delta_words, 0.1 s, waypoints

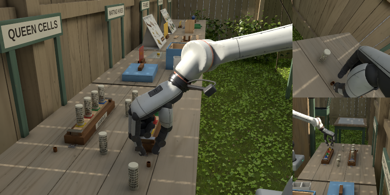R 6 413 679, -4 100 0, -98 -4 -19, 5, tips 21 48 177, 22 86 179, 9 62 105, -14 57 94, -31 55 84. Camera 471, 0 36 93, 100 0 0

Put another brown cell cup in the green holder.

R down 3 near 2 tipaway 0 open 1t500500500i500499500m500500500r500500499l501500501
